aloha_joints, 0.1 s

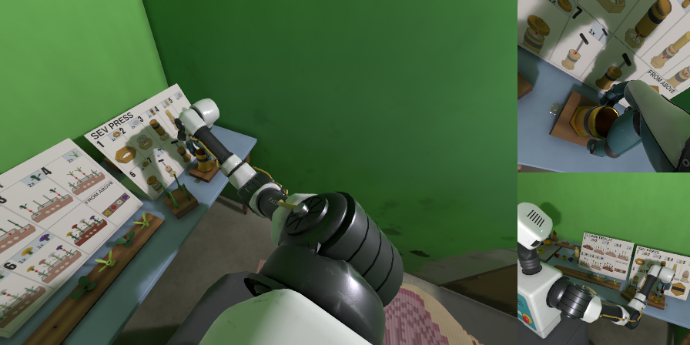R joints 37 27 81 25 -91 -8, 558 -411 100, -22 -7 -97, 97 4 -22, 63, tips 15 7 124, 23 85 125, 6 86 125, -10 40 66, -21 39 60. Torso joints 324. Base. Head -56 47. Camera 70 -53 644, 34 -57 -75, -83 -56 5
[0.639, 0.468, 1.419, 0.441, -1.587, -0.141, 0.66, 0.015, 0.007, 0.124, 0.023, 0.085, 0.125, 0.006, 0.086, 0.125, -0.010, 0.040, 0.066, -0.021, 0.039, 0.060, 0.324, 0.000, 0.000, 0.000, -0.979, 0.821]

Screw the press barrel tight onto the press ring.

[0.674, 0.578, 1.326, 0.839, -1.569, -0.563, 0.66, 0.015, 0.008, 0.124, 0.023, 0.086, 0.125, 0.006, 0.086, 0.125, -0.010, 0.040, 0.066, -0.021, 0.039, 0.060, 0.324, 0.000, 0.000, 0.000, -0.979, 0.821]
